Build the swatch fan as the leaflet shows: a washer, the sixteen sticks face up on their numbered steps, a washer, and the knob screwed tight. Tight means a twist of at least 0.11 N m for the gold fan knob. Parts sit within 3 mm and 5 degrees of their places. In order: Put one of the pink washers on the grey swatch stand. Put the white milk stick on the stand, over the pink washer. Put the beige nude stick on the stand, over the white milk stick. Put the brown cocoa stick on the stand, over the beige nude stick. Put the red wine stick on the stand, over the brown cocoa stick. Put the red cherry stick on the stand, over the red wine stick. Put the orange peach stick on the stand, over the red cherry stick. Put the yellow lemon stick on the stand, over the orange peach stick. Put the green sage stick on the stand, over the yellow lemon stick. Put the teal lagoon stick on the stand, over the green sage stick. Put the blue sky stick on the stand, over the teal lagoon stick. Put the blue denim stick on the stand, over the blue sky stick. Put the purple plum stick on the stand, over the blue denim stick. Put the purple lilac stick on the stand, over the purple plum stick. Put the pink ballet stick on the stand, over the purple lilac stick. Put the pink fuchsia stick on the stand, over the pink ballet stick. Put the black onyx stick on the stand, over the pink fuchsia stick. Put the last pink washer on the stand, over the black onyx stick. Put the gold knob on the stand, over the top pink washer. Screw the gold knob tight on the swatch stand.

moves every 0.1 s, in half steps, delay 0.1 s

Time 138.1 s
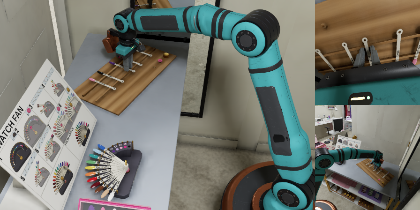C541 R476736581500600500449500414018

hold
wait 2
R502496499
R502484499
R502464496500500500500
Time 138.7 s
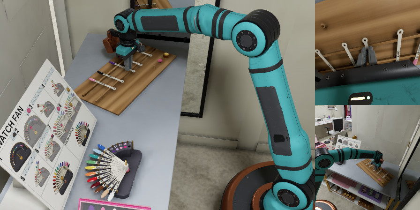C541 R476736581500600500449500414008

R502432487
R503408470
R503410438500502500500
R505430402500504500500
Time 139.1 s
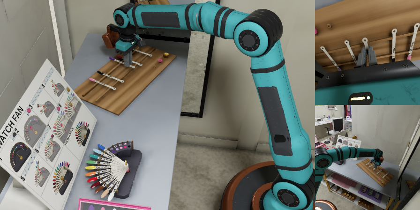C541 R476725578500600500449500414008

R504460370500508500500
R503480351500510500500
R504492342500512500500
R504496340498514501500
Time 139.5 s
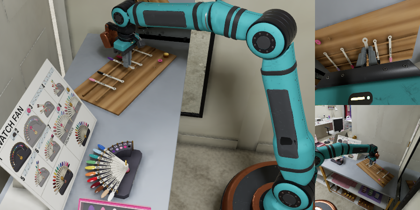C541 R476719560500600501446500416008

R506498340498516501500
R506498340497516500500
R504498340499516498500
R505496340499516498500
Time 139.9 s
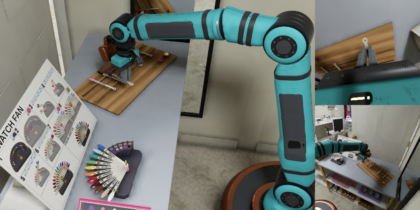C541 R477719534500600501439500421008

R504498340498516501500
R505496339498516501500
R504498339499516501500
R503496339499516501500
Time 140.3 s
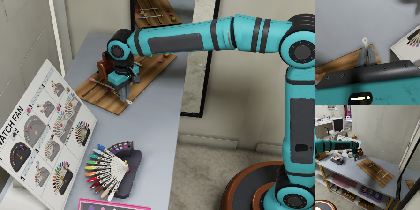C541 R477719503500600501431500428008

R503498337499516501500
R504496339497514500500
R504498340499512499500
R504498343499510499500
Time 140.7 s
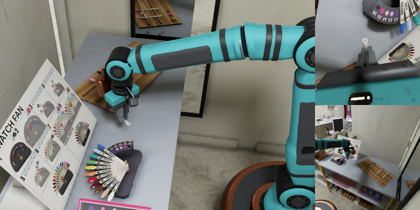C541 R478719480500600501425500433008

R503498355
R503500375499504502500
R504504407
R502510437497502500500
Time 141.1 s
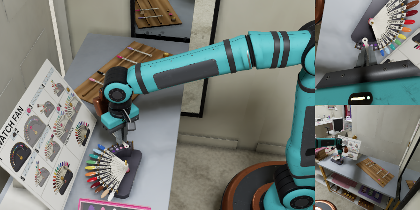C541 R478719455500600501422501437008

R500512464
R500512484
R501508493
hold
